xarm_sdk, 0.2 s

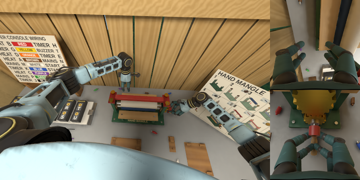R 459 -174 854, -11 58 -81, 98 21 1, 9, tips 18 -14 129, 19 11 129, -19 2 128, -19 -7 127. L 516 176 953, -11 -1 -99, -98 -17 11, 53, tips 18 35 131, 19 -35 131, -19 -35 131, -19 35 131. Base. Camera 121 16 1548, 53 13 -84, 24 -97 0
right.set_servo_cartesian([458.5, -173.8, 854.0, 179.0, -36.3, 102.6])
right.set_gripper_position(67)
right.move_thumb(18.4, -13.7, 129.2)
right.move_index(18.6, 11.3, 129.1)
right.move_middle(-18.6, 1.7, 128.2)
right.move_ring(-18.6, -7.3, 127.1)
left.set_servo_cartesian([515.7, 175.5, 952.6, 173.8, 0.3, -80.4])
left.set_gripper_position(405)
left.move_thumb(18.3, 34.5, 131.5)
left.move_index(18.6, -34.9, 131.2)
left.move_middle(-18.6, -34.8, 131.1)
left.move_ring(-18.6, 34.7, 131.2)
base.move(0.0, 0.0, 0.0)

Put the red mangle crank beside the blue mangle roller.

right.set_servo_cartesian([457.8, -171.3, 855.4, 179.0, -36.5, 102.5])
right.set_gripper_position(0)
right.move_thumb(18.5, 15.9, 110.5)
right.move_index(18.6, -29.6, 93.2)
right.move_middle(-18.6, -35.3, 91.2)
right.move_ring(-18.6, 29.3, 96.2)
left.set_servo_cartesian([515.5, 175.9, 952.6, 173.8, 0.3, -80.4])
left.set_gripper_position(402)
left.move_thumb(18.3, 34.3, 131.4)
left.move_index(18.6, -34.8, 131.3)
left.move_middle(-18.6, -34.9, 131.0)
left.move_ring(-18.6, 34.5, 131.4)
